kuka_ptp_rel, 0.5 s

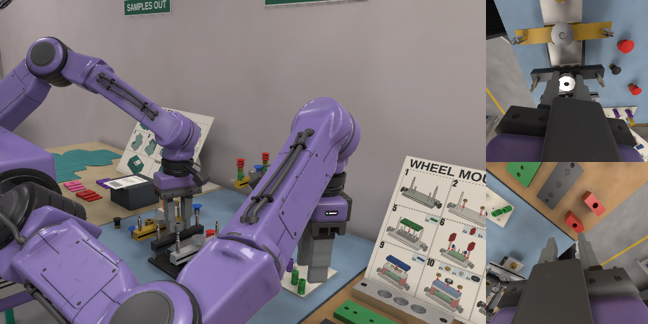R joints 142 97 65 108 -16 -160 119, 370 -497 171, 0 0 -100, -58 -82 0, 38. L joints 141 -14 56 86 -7 -73 164, 390 -127 104, 0 0 -100, 97 -23 0, 27. Torso joints 675. Base. Camera -80 -779 477, 69 67 -27, 70 -71 4

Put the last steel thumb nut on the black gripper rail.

R: PTP_REL {A1 0.16, A2 0.06, A3 -0.31, A4 0.01, A5 -0.44, A6 0.38, A7 -0.39}
L: PTP_REL {A1 -6.32, A2 3.25, A3 4.80, A4 0.16, A5 -8.87, A6 -3.11, A7 -22.15}
L: GRIP(1.1)
SET_torso({t1 0.9})
